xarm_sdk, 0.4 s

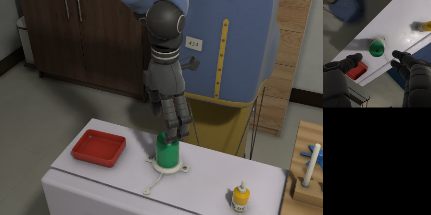R 695 40 1069, -1 0 -100, 71 71 -1, 80, tips 0 -52 177, 15 50 178, -15 50 178. Camera 1391 299 1671, -75 -29 -60, -36 93 0
arm.set_servo_cartesian([694.5, 39.8, 1068.7, -179.6, -0.1, 135.1])
arm.set_gripper_position(447)
arm.move_thumb(0.0, -52.2, 176.7)
arm.move_index(15.2, 50.4, 178.0)
arm.move_middle(-15.2, 50.4, 178.0)

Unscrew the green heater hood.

arm.set_servo_cartesian([688.6, 42.4, 1052.9, -179.7, -0.2, 132.1])
arm.set_gripper_position(419)
arm.move_thumb(0.0, -48.2, 176.7)
arm.move_index(15.2, 47.4, 178.0)
arm.move_middle(-15.2, 47.4, 178.0)
